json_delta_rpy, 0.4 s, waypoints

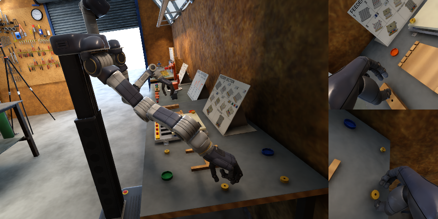R 522 -568 48, 0 0 -100, 97 -26 0, 36, tips 15 21 124, 24 72 125, 6 73 125, -10 40 66, -21 39 59. L 404 348 143, 0 0 -100, -94 34 0, 27, tips 15 -26 124, 24 -68 126, 6 -68 125, -10 -41 66, -21 -39 59. Base. Camera 344 -1095 519, 1 94 -33, 99 -5 -14

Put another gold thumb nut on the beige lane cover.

{"right": {"position": {"x": 0.9, "y": 1.5, "z": -31.4}, "rotation": {"roll": 0.1, "pitch": 0.1, "yaw": -0.2}, "grip": 0.37, "thumb": {"thumb_x": 0.0, "thumb_y": -0.3, "thumb_z": 0.0}, "index": {"index_x": 0.0, "index_y": 0.3, "index_z": -0.1}, "middle": {"middle_x": 0.0, "middle_y": -0.1, "middle_z": 0.0}, "ring": {"ring_x": 0.0, "ring_y": 0.1, "ring_z": 0.0}, "little": {"little_x": 0.3, "little_y": -0.1, "little_z": 0.1}}, "left": {"position": {"x": 0.1, "y": 0.0, "z": -0.1}, "rotation": {"roll": -0.1, "pitch": 0.1, "yaw": 0.0}, "thumb": {"thumb_x": -0.1, "thumb_y": -0.3, "thumb_z": -0.1}, "index": {"index_x": 0.0, "index_y": 0.1, "index_z": 0.0}, "middle": {"middle_x": 0.0, "middle_y": -0.4, "middle_z": -0.1}, "ring": {"ring_x": -0.1, "ring_y": 0.1, "ring_z": -0.8}, "little": {"little_x": 0.0, "little_y": -0.1, "little_z": -0.5}}, "base": {"forward": -0.2, "left": 0.0, "turn_left": 0.0}}
